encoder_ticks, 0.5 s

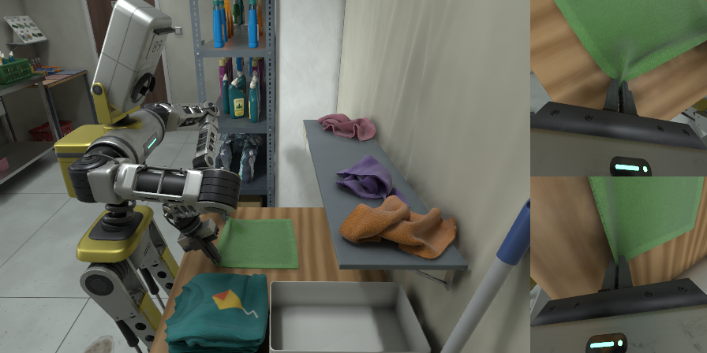R joints 92 13 -135 138 -145 81 51, 285 -87 857, 48 0 -88, 88 0 48, 3. L joints 71 65 -119 143 -162 52 60, 285 146 856, 38 -34 -86, -67 -75 0, 4. Torso joints 444. Base. Camera 462 -931 1559, -3 89 -45, 100 3 -1
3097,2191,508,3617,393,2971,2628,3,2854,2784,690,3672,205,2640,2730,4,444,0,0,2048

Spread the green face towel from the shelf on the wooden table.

3084,2184,502,3618,385,2983,2638,0,2823,2792,715,3672,212,2646,2710,3,443,0,0,2048
